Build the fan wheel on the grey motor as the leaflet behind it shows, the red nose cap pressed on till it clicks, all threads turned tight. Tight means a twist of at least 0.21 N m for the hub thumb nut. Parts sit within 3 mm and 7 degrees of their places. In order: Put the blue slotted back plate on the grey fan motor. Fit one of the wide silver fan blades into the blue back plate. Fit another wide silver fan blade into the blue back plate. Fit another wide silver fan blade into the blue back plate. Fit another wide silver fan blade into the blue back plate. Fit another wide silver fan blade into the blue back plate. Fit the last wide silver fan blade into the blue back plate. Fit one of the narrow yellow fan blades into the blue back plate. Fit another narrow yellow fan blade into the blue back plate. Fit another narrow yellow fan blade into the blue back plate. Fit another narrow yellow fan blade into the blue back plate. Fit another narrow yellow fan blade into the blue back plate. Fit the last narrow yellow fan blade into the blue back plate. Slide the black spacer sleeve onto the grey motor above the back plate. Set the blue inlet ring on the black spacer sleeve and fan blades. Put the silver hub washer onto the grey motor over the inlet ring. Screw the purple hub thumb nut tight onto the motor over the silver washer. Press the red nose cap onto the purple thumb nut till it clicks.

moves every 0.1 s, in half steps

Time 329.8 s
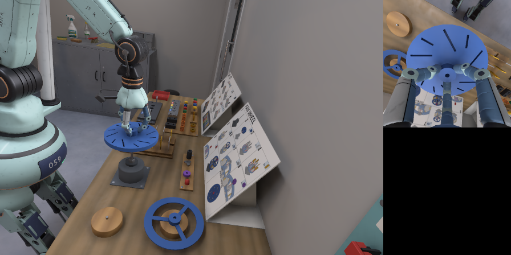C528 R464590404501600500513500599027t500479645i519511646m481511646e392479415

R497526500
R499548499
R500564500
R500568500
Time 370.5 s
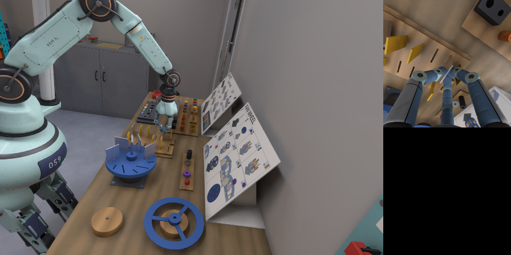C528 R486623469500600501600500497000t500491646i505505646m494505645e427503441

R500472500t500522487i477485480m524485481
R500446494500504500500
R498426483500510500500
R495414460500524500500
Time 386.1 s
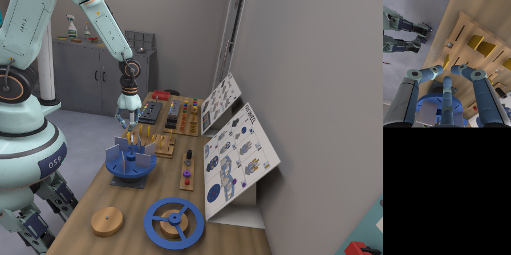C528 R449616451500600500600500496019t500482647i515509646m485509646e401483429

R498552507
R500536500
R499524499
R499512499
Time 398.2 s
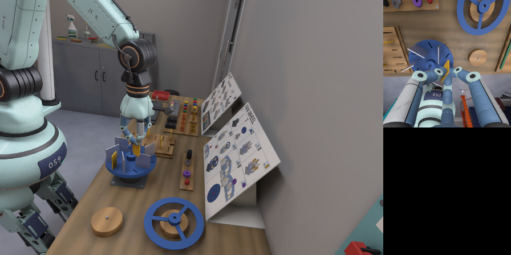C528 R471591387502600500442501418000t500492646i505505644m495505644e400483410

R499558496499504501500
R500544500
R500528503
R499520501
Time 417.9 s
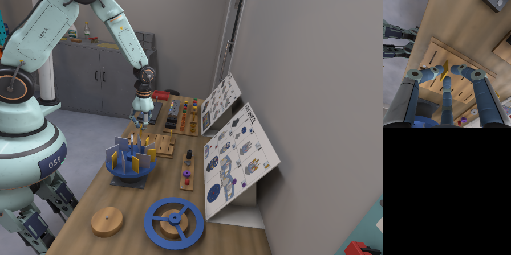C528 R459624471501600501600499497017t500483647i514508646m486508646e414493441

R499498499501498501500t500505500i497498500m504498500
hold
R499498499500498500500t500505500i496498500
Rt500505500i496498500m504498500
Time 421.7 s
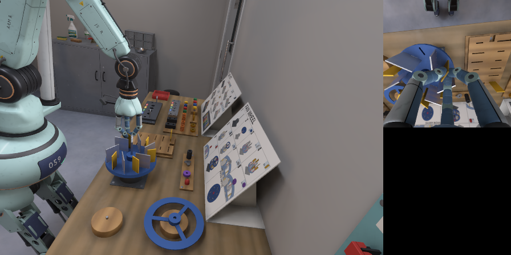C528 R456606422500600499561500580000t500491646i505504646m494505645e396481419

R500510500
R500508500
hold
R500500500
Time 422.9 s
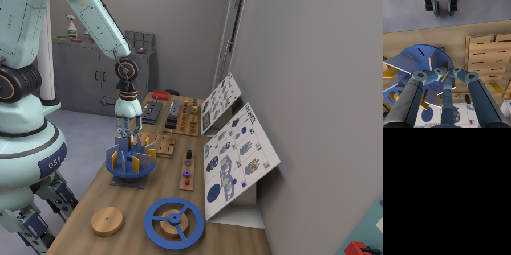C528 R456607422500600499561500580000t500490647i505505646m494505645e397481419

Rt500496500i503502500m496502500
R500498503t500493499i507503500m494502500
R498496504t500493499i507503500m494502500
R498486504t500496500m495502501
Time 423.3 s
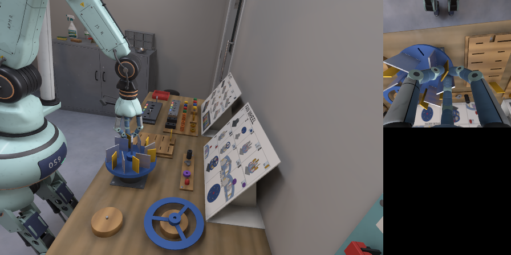C528 R456607422500600499561500580013t500484646i511508646m489507646e396481419

R500476503i504501500
R503464503500504500500m498501501
R510458510500508500500
R528466532500518500500
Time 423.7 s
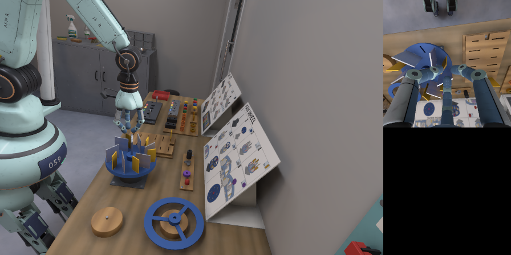C528 R456599423501600499563500578018t500482647i515508646m486509646e392479419

R545480553500530500500
R561494572500540500500
R569506581500546500500
R573516585501550499500
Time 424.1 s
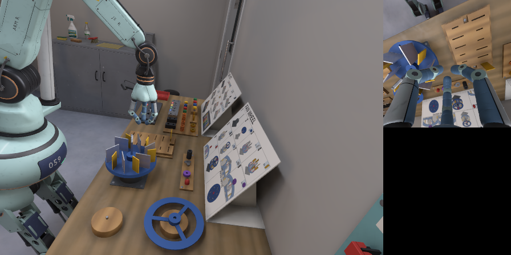C528 R469597438500600499582501557018t500483647i515509646m486509646e401483424

R572522587501550499500
R569528584501548499500
R569536584503548497500
R567544579503546497500
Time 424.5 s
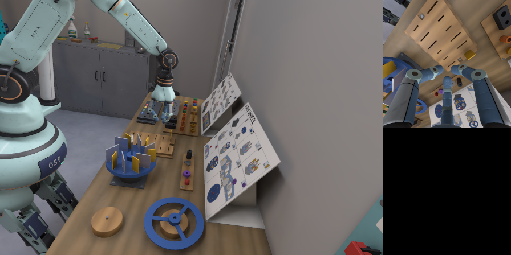C528 R484603457500600500597500523018t500483647i515509646m486509647e416492433

R561552572501542499500
R547560555501532499500
R533562538501522499500
R517554517501512499500
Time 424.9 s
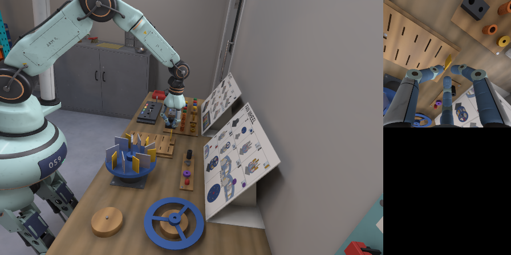C528 R494615469500600500600500498018t500483647i515509646m486509647e428504441

R504544504
R499532499
R499522499501500499500
R501510499
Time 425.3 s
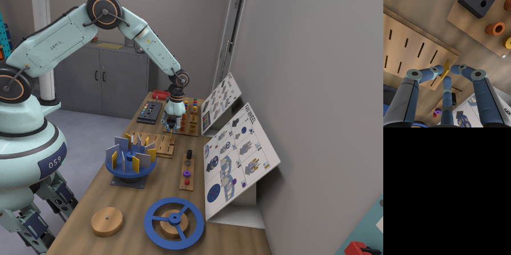C528 R495623470500600501600500497018t500483647i515509646m486509647e431508442

hold
hold
hold
R499502501t500505500i497498500m504497500
R497502500500498500500
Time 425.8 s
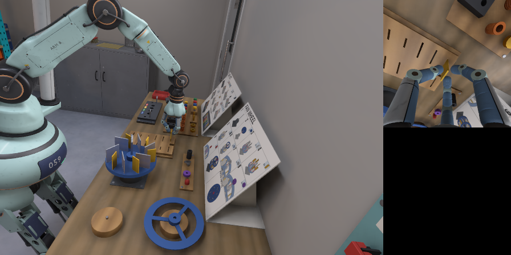C528 R495623470501600501600499497017t500483647i515508646m486509647e432508442

R499502499t500505500i497498500m504497500
Rt500505500i496498500m505497500
Rt500505500
Rt500505500i496498500m505497500
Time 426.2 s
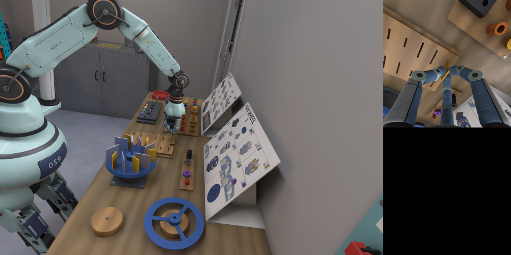C528 R495623470501600501600499498008t500489647i511507646m490506647e432508442

Rt500500499i496497500m500499499
Rt500499499i496497500
Ri495496500
R500498500t500502499i499498499m501499499
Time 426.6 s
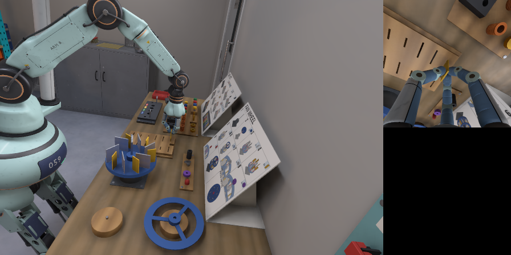C528 R495623470501600501600499498005t500488647i507505647m491505646e432508442

R500486500t500510496i490493493m511493494
R499472499500498500500t500518491i481489485m520488487
R492450491500492500500t500522486i476485479m525485480
R482434478500480500500t500521487i477486480
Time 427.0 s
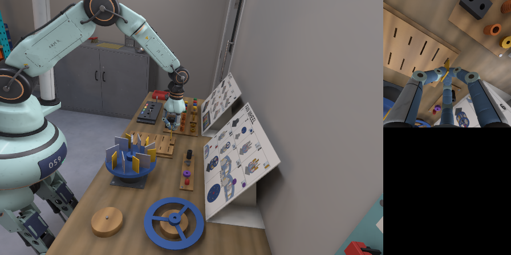C528 R494617469501600501600499500000t500491646i505504646m494504645e429505441

R466426455500460500500
R449426435500442500500i477486481
R438430424500430500500
R434436416499424501500
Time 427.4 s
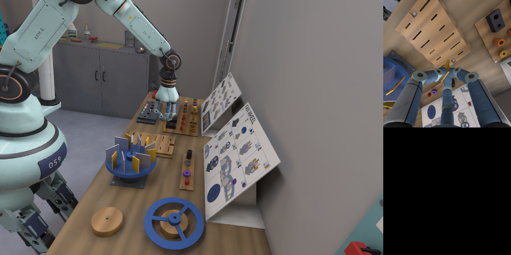C528 R484601456501600501592498539000t500491646i505504645m495504645e415491432

R431444414499420501500
R430450412499418501500
R427456409499418501500
R426462408499416501500
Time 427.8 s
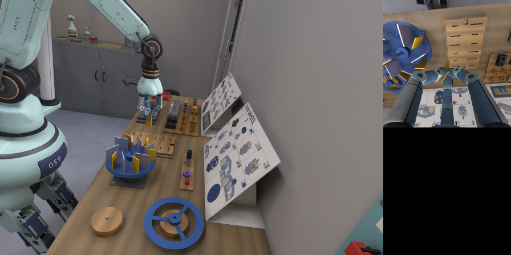C528 R469590437501600501553498585000t500491646i505504645m495504645e397481422

R424472406499414501500
R427482406499414501500
R429500408499416501500
R431522416497422500500
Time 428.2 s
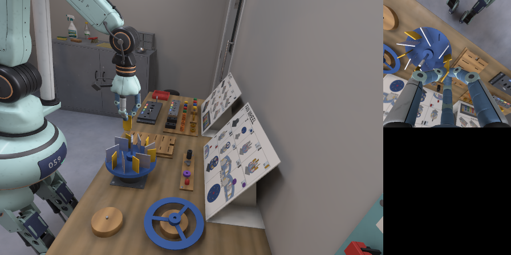C528 R453587417501600502492499600000t500491646i505504645m495504645e380476418

R446546435497440500500
R466562458497462503500
R485558478497480503500
R496546493
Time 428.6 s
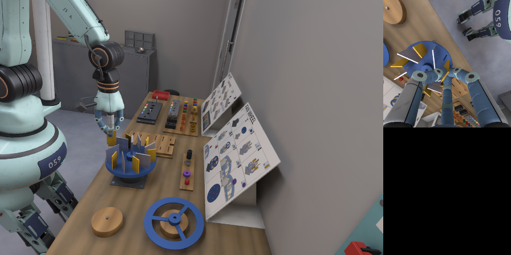C528 R445598407500600501461500592000t500491646i505504645m495504645e382477417

R499534499
R500522500
R500510500
hold
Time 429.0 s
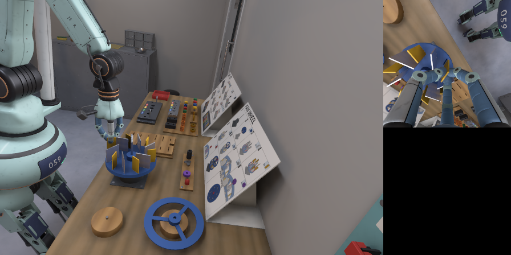C528 R445603406500600500460500592000t500491646i505504645m495504645e386478416

hold
R500500500
R500504500497500497500
R501508499497500494500
R501508499
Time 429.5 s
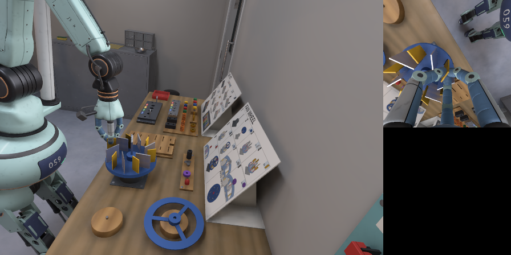C528 R445604406502600499460502592000t500491646i505504645m495504645e386477416

R500508500499500499500
R500508500
R500510500
R500510500
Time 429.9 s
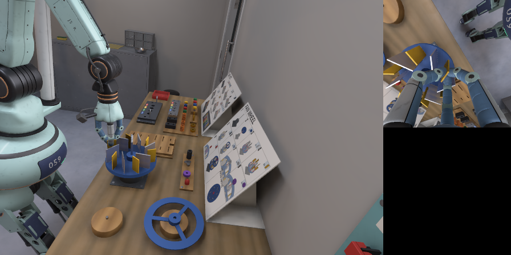C528 R445606406503600498461503592000t500491646i505504645m495504645e387478416

R500510500
R500510500
R500508500
R500504500
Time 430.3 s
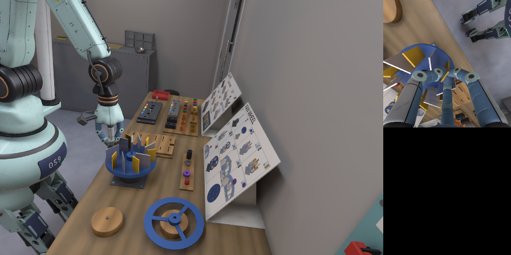C528 R445608406503600498461503592000t500491646i505504645m495504645e389478416

Rm523486482
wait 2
Rt500511495i488492492m512492492
R500500500t500499500i499500500m501500500
Rt500498500i502501500m498501500
Rt500496500i503502500m497502500
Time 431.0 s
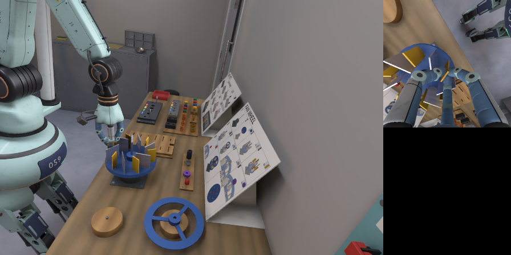C528 R445608406503600498461503592003t500489647i506505646m493505646e389478416

R497500500t500494500i507503500m494503500
R494496500t500493499i507503500m494503500
R496486501t500496500m494502501
R499474501t500499500
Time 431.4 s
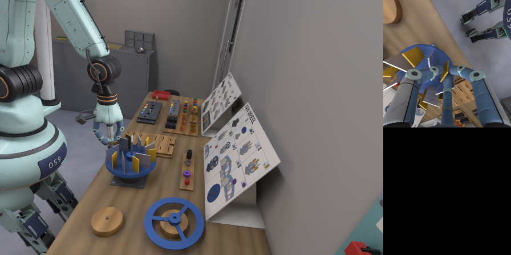C528 R444607406503600498461503592016t500482646i513508646m488508646e387478416

R501456501
R507440502
R521444508
R531460512
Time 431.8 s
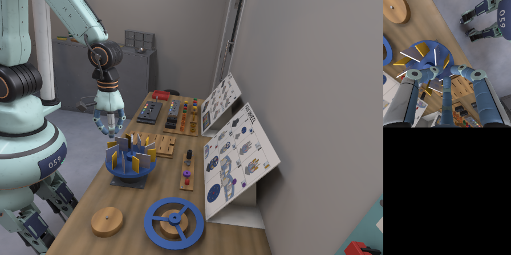C528 R446596407503600498460503592017t500483646i514509646m486508646e380476418

R529476511i501500500
R520486506
R508494503
hold
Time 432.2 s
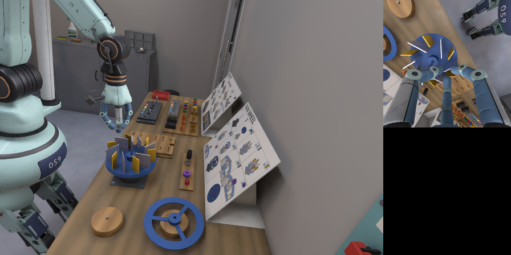C528 R451592409503600498460503592018t500483646i515509646m486508646e381476418

hold
R506490503t500494500i506503500m494504500
R515480507t500486500i512507500m487507500
R542480518500498500500
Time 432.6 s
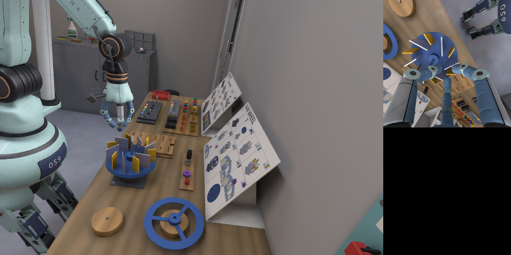C528 R452589410503600498461503592028t500477647i519511646m481511646e380476418

R567490530501496501500t500492500
R591506540501496501500
R602520546501496501500
R605530549501496501500
